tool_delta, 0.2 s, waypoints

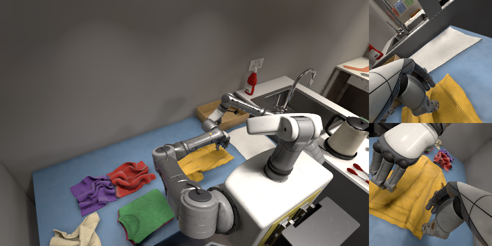R 245 977 1060, 4 100 2, -85 5 -53, 31, tips 15 27 134, 25 74 135, 6 74 135, -11 75 131. L 282 990 920, 0 100 0, -85 0 -53, 30, tips 15 -27 134, 25 -74 135, 7 -74 135, -11 -74 131. Base. Camera 1081, 4 66 75, 100 -5 0

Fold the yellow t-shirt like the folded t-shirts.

R498504521495500500499t500500500i500500500m500500500r500500500 L504487517501500500499t500500500i500500500m500500500r500500500 B500500500
